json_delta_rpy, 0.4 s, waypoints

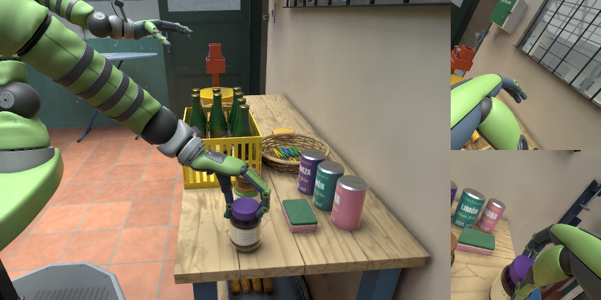R 730 -219 96, 29 -14 -95, 86 -40 32, 61, tips 14 4 146, 23 80 144, 6 80 144. L 582 323 397, 85 -38 -35, -46 -88 -15, 118, tips 15 27 141, 23 -110 144, 6 -110 144. Camera 668 -722 485, 5 90 -44, 100 -7 -2

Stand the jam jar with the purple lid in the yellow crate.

{"right": {"position": {"x": -3.4, "y": 14.8, "z": 95.8}, "rotation": {"roll": 0.0, "pitch": -0.1, "yaw": 3.3}, "grip": 0.39, "thumb": {"thumb_x": 1.1, "thumb_y": 24.0, "thumb_z": 2.0}, "index": {"index_x": -2.0, "index_y": -19.3, "index_z": -4.0}, "middle": {"middle_x": 0.1, "middle_y": -10.2, "middle_z": -2.3}}, "left": {"position": {"x": -0.7, "y": 0.1, "z": 0.3}, "rotation": {"roll": 0.0, "pitch": -0.1, "yaw": 0.0}}}
